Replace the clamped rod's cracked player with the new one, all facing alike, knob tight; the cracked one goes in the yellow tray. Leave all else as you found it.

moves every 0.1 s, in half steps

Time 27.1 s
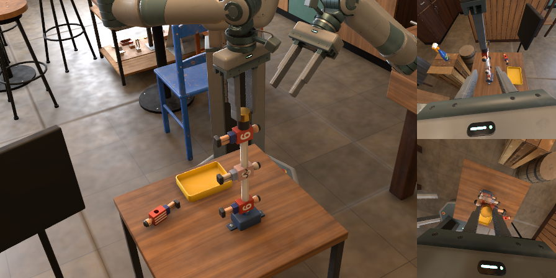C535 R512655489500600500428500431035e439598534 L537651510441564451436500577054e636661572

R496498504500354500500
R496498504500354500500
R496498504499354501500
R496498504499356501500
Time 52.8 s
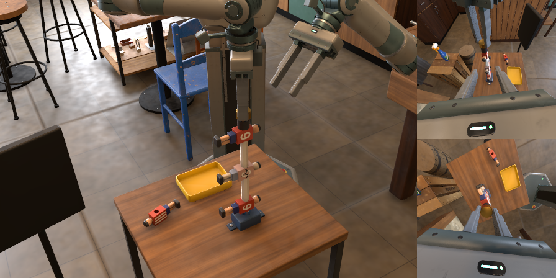C535 R511654489500600500500500600035e440590535 L537651510441564451436500577054e636662571

R499498504500378500490
R499498504500364500490
R499498504500358500490
R499498504500356500500
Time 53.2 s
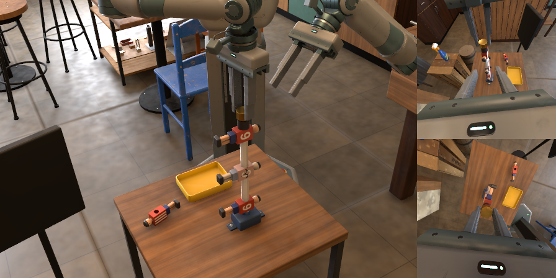C535 R511654489500600500433500574035e440592535 L537651510441564451436500577054e636662571

R499498504500356500500
R499498504500356500500
R499498504501356499500
R499498504501356499500
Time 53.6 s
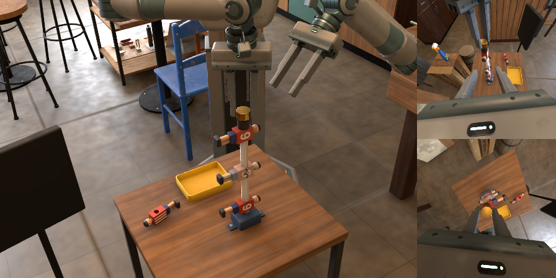C535 R511654489500600500400500503035e439594534 L537651510441564451436500577054e636662571

R499498504500356500500
R499498504500356500500
R499498504500356500500
R497498503501356501500
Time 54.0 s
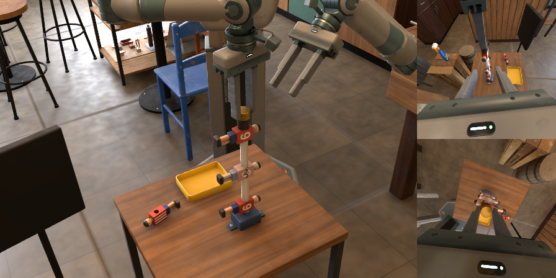C535 R512654489500600500429500430035e439595534 L537651510441564451436500577054e636662571

R497498503501356501500
R497498503500354500500
R497498503500354500500
R497496503500356500500
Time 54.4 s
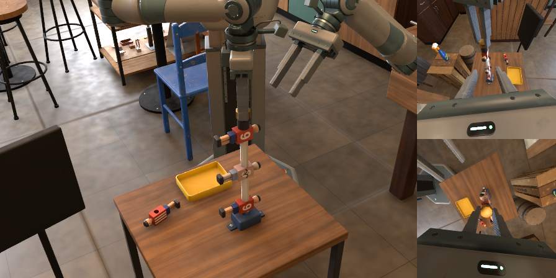C535 R512654489500600500502500400035e440597534 L537651510441564451436500577054e636662571

R497496503500356500500
R497496503500356500500
R497496503500356500500
R497496503500356500500
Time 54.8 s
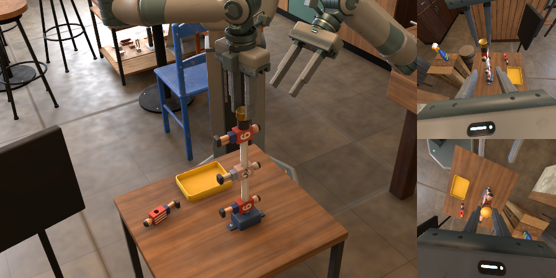C535 R511654489500600500573500432035e440598534 L537651510441564451436500577054e636662571

R497496503500356500500
R497494503500356500500
R497494503500356500500
R497494503500356500500
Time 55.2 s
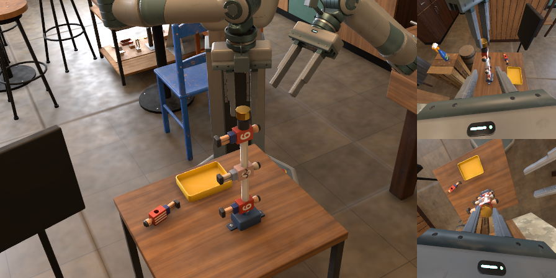C535 R511653489500600500600500505035e440599534 L537651510441564451436500577054e636662571

R499494504499358501500
R500494503499370501500
R500492503500390500500
R499494501500428500500
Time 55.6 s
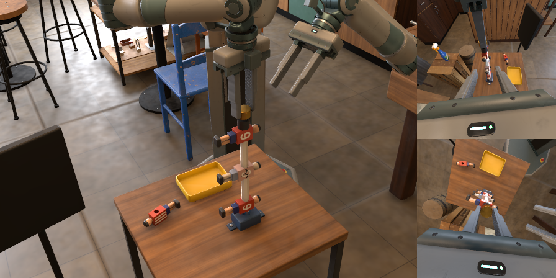C535 R511653489500600500573500569035e440599534 L537651510441564451436500577054e636662571

R497496503500462500500
R497496503
hold
hold
hold
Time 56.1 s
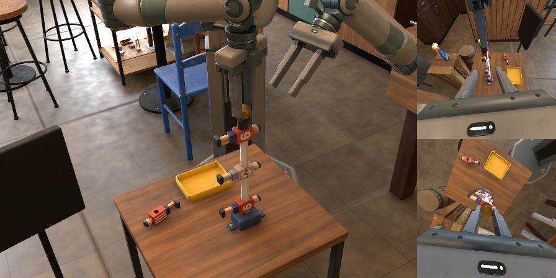C535 R511653489500600500565500576035e440599534 L537651510441564451436500577054e636662571

hold
R497472503
R490448501500504500500
R466434494500514500500
R439440487500528500500
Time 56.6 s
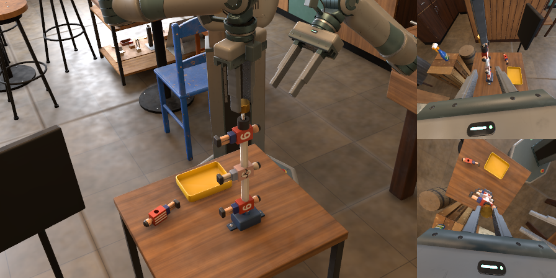C535 R510647488499600500567500574035e440595534 L537651510441564451436500577054e636662571

R411458478499540499500
R394476475499546499500
R386490472500550500500
R386496472500550500500
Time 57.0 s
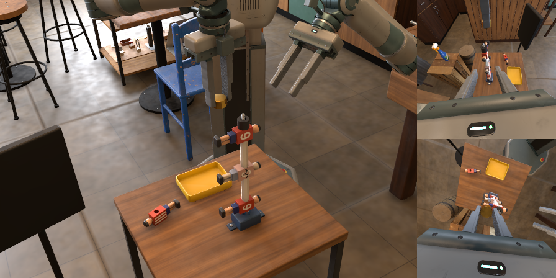C535 R495642484500600500582500557035e430593536 L537651510441564451436500577054e636662571

R387498470501552501500
R391502472500550500500
R400512475500552500500
R413526479499550501500
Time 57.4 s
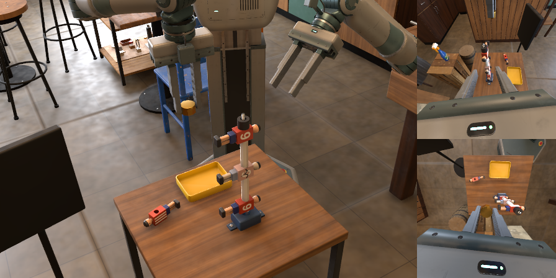C535 R478643479500600500595500531035e419594539 L537651510441564451436500577054e636662571

R425542484499552501500e459522512
R438556485499550501500e469524508
R449568488500550500500
R458578491500550500500
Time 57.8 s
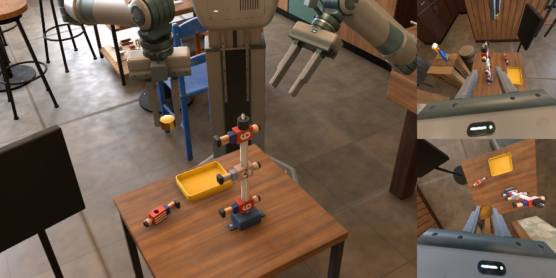C535 R467651476500600500600500503035e413598541 L537651510441564451436500577054e636662571

R466586494500552500500
R470592495500552500500 L499498501
R477600497499552499500 L492498497501500499500
R482602498499550499500 L485498490503500497500
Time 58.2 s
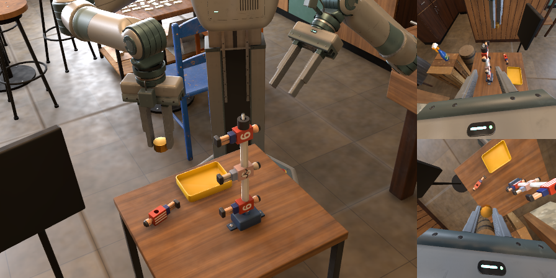C535 R462666475500600500597500474035e409605542 L536651510441564451436500577054e636662571

R484608498499550499500 L473498481503500494500
R486610500500550500500 L466500474504500493500
R487612498500552500500 L458504468504500493500
R489612500499552501500 L454506464504498493500
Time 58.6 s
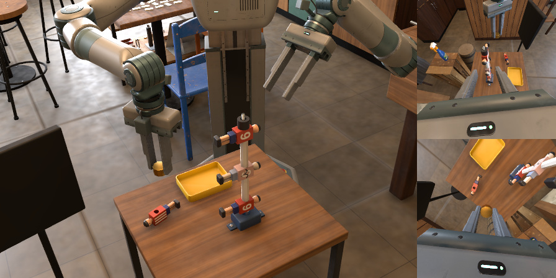C535 R459684474500600500585500448035e408615542 L532652506443567453436500577054e630660565

R492612500499550501500 L449510463
R492612500499550501500 L450512460503498497500
R492612500500550500500 L448516461501500499500
R490612501499552499500 L448516458
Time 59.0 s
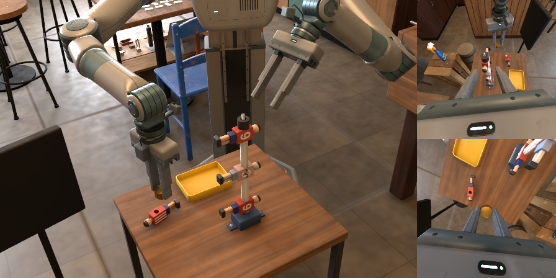C535 R458703474499600500567501426035e409625543 L523654499445570454436500577054e621659559

R489612500499552499500 L450516460
R489612500497550500500 L454516461
R490616498499550501500 L458514468
R492618500499548501500 L465512473
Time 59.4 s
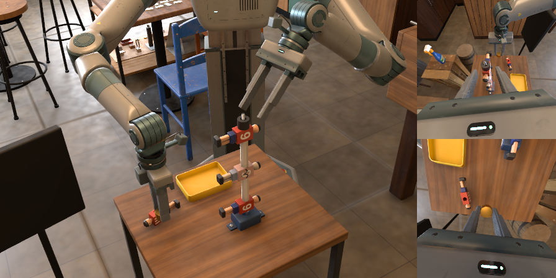C535 R456722473500600500543500410035e411635544 L515657492445570454436500577054e613660555

R493612501500542500500 L472508477
R493600501499532499500 L478506483
R497574503499520499500 L482502487
R499548501 L486500491
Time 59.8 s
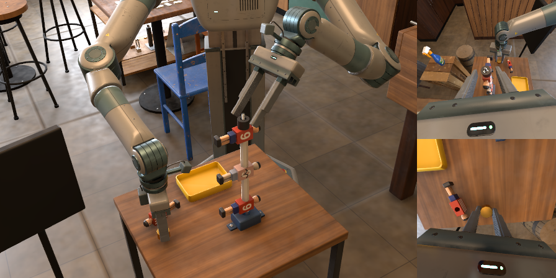C535 R455739473500600500524500403035e416645545 L511659489445570454436500577054e609660554

R500526503 L489500494
R501512501499500501500 L492500494
R500506503
hold
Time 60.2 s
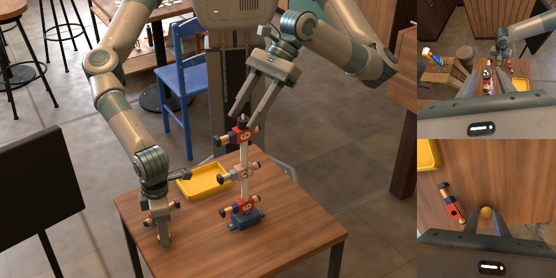C535 R455743473500600500522500403035e418647545 L509659487445569454436500577054e608660553

L500498503
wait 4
L504498501
hold
hold
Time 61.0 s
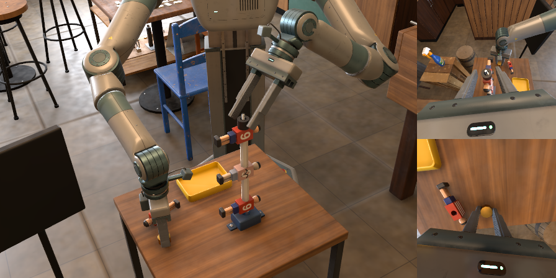C535 R455743473500600500522500403035e418647545 L510659487445569454436500577054e608660553

hold
hold
R500498503500500500517 L500498503500500500460
L500498503500500500460
L501498504500500500460
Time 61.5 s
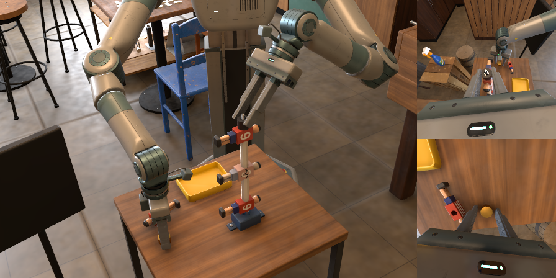C535 R454743473500600500522500403052e418647545 L510659487445569454436500577028e608660553

hold
R501488501 L500484503
R500468503 L500458503
R503442503500500497500 L501428504
R507414504501498496500 L506398506
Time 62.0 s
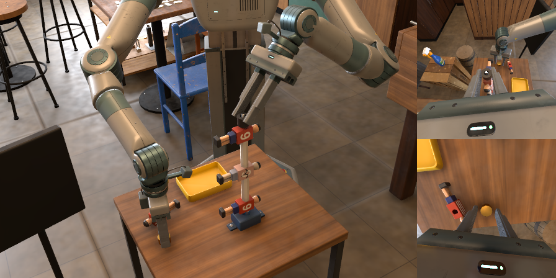C535 R454740473500600500522500403052e416645545 L510655487445570454436500577028e607657551

R517396506504496490500 L527392513
R525388506507494485500 L559416523500502500500
R535388505509492477500 L593454532500504500500
R544388505510490473500 L617486539500508500500
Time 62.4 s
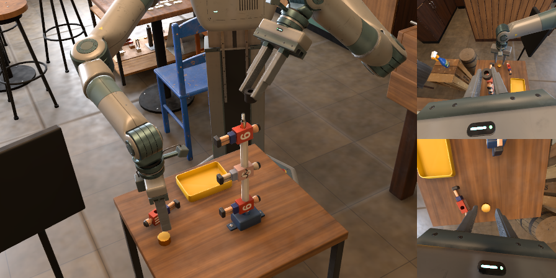C535 R458723473507600503525501403052e412638544 L517641490445569454436500577028e612649549

R548388506512490469500 L620520542500508500500e600528565
R549388508513490468500 L610556541500510500500
R549390508513490468500 L587590535501510499500
R548390506512488466500 L563616525501510499500
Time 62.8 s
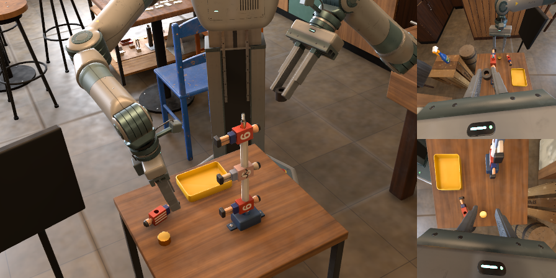C535 R465706474524597510531502405052e411632543 L535647496442569457440500580028e628655561

R548392506512488466500 L542630517501508499500
R548390506512488466500 L525636512500508500500
R548390506513488468500 L514640509500506500500
R549390508513488468500 L507640507500506500500
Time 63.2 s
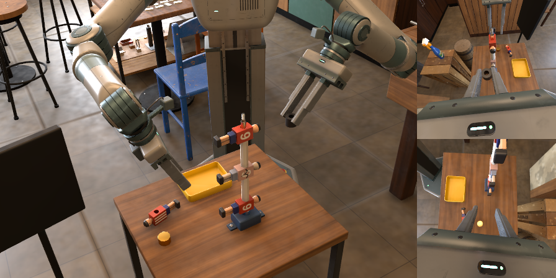C535 R473688474540590518537502407052e413627541 L540669498440570460444500583028e635666574

R552390508513490468500 L504642504500506500500
R555394511513490468500 L501642504500506500500
R559400515512490469500 L500642503500506500500
R568410521510490470500 L499640504500506500500
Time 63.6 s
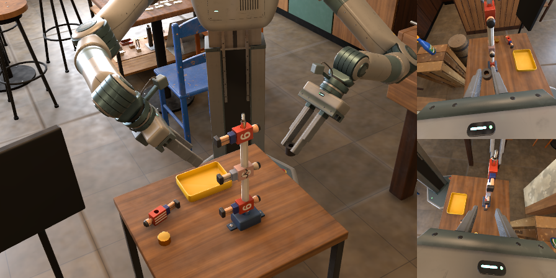C535 R482671475554580527543501410052e419623539 L541692498439570462447500585028e635675583

R577434531507492476500 L500640503500506500500
R587466541506494483500 L501642504499506499500
R591494548 L501642504499506499500e473548538
R596514552 L500642503499506499500
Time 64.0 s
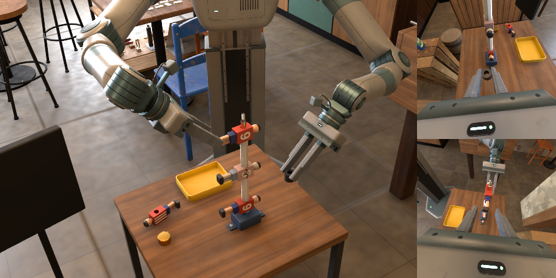C535 R495664480561572532547500412052e422624538 L541715498437570465451500587028e633683590

R589518550 L499632504500506500500
R577518545 L500616503
R560514536 L500590503
R546510527 L500562503
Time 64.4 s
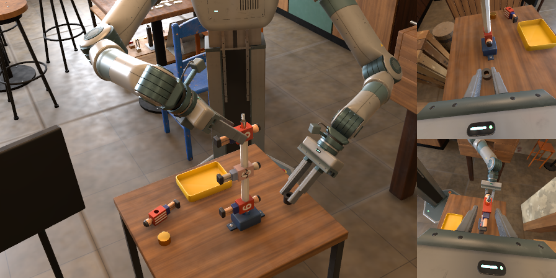C535 R509667487561572532547500412052e423628538 L541735498436569467453499588028e628689594

R531506520 L500538503
R520504514 L500522503
L499510501
hold
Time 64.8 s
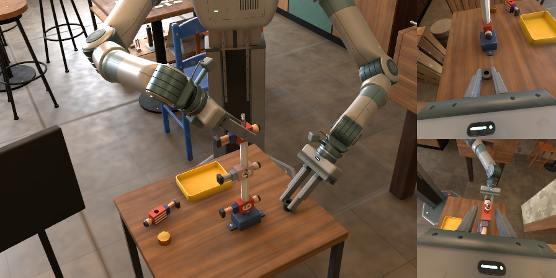C535 R513668490561572532547500412052e424630538 L541741498437570466453500588028e627690595

R501498504
hold
hold
hold
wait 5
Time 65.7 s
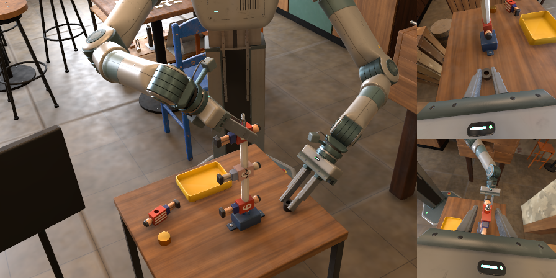C535 R513668490562572532547500412052e424630538 L541741498437570466453500588028e627690595

R500498503500500500460 L499500501500500500520
R500498503500500500460
R500498503500500500460
R500498503500500500476
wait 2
R499484501 L504490504
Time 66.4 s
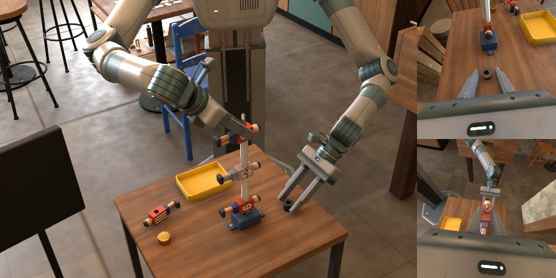C535 R514668490562572533547500412024e424630538 L541741498436570466453500588048e627690595

R499458501 L514482509
R499428501 L527468516
R500402503 L539456523
R497390503 L542442526
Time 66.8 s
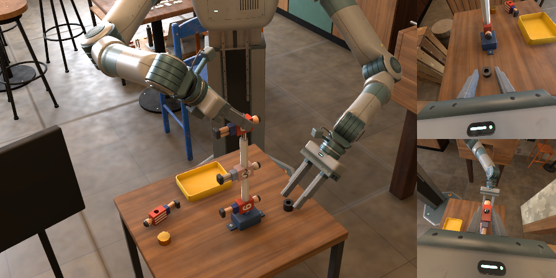C535 R513659490561572532547500412024e424625537 L544738500437570466453500588048e630689597

R494386500 L536430526
R475400488500504500500 L524420521500496500500
R447422468500510500500 L505412517500494500500
R416452451500516500500 L489408511499492501500
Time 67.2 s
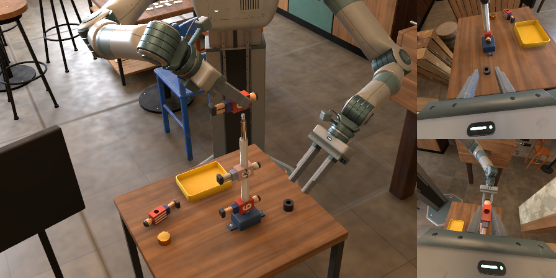C535 R511643488562572531545500411024e424616536 L549726504437570465451500587048e638684599

R396482437500522500500 L477406505499492501500
R392520435500524500500 L469408502499492501500
R403558441500528500500 L466408502499492501500
R423592452500530500500 L465410504499492501500
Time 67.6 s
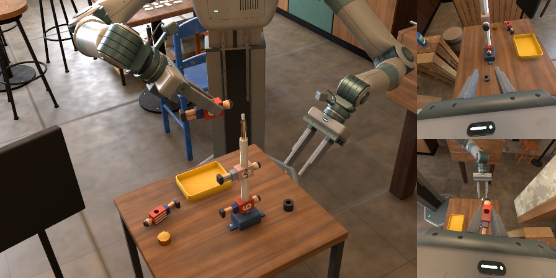C535 R494644477566572524534500406024e418615538 L545711504439569462447500585048e638682596

R445618467500530500500 L465410501499492501500
R463630477500528500500e457572528 L465410501499490501500
R477638488500526500500e463576528 L466410500499490501500
R487640493499524501500e470576529 L465410501500490503500
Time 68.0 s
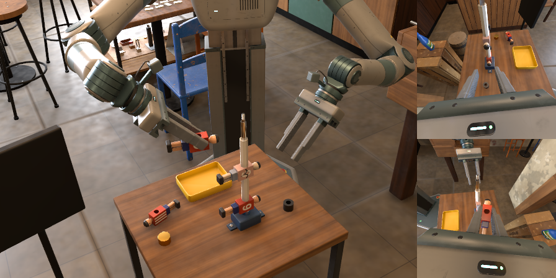C535 R487664472569572513518501402024e410626543 L540697504440568458443501582048e636680590

R494640497499524501500e474576531 L463410500500492503500
R499640499499524501500 L460412497499492501500
R499640501500524500500 L456414492499492501500
R501638501499522499500 L451424487499492501500
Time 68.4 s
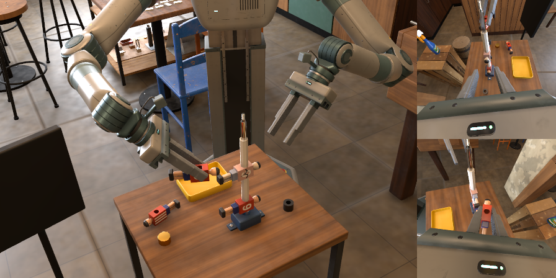C535 R486687471569572504505500400024e406638548 L534683503442567455439500579048e631678582

R499640501499522499500 L445438478499492501500
R500640500499522499500 L438462468500494500500
R500640500500524500500 L434488458
R500640500500524500500 L434506453
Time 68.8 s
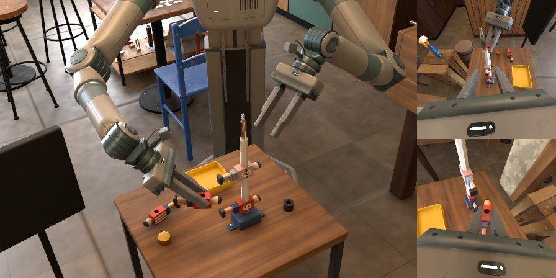C535 R486710471570571495493500400024e406650552 L524675499443567453436500577048e621676572

R499640501499524501500 L438516451
R499630501499520501500 L445518456
R501614501499514501500 L454516464
R501588501499510501500 L465510473
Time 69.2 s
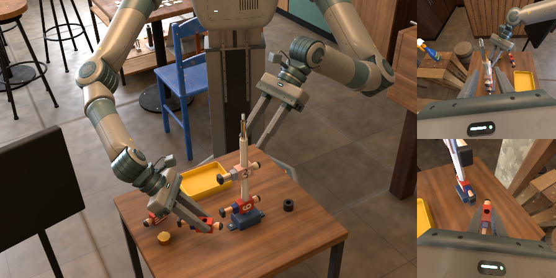C535 R486732471569571487481500402024e409661556 L515678491443567453436500577048e612676566

R500562503 L475508480
R500538503 L483504486
R500520503 L487502490
R500510503
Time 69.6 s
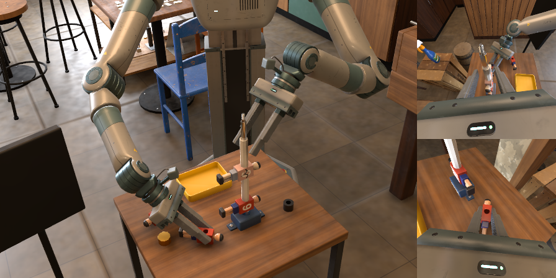C535 R486741471568572485479500402024e412665557 L511680488443567453436500577048e608676565

L496498499
hold
hold
R501500501500500500528 L501498501500500500460
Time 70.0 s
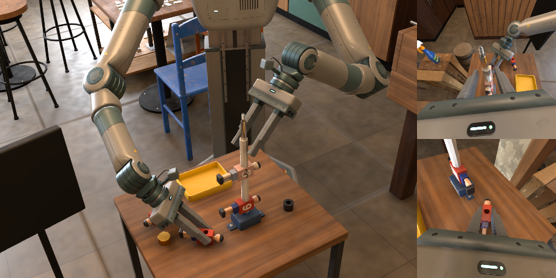C535 R486741471568572485479500402024e412665557 L510680487443567453436500577045e607676564

L501498501500500500460
L501498501500500500469
hold
R491486506 L501486501
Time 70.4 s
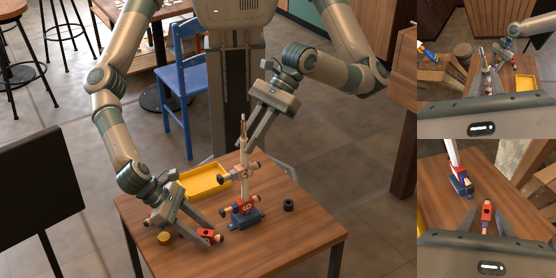C535 R486741471568572485479500402052e413666557 L510680487443567453436500577019e607676564

R474468508 L501464501
R456442512500496500500 L501434501
R445416515500490500500 L501408501e488460465
R453398518500480500500 L501394501
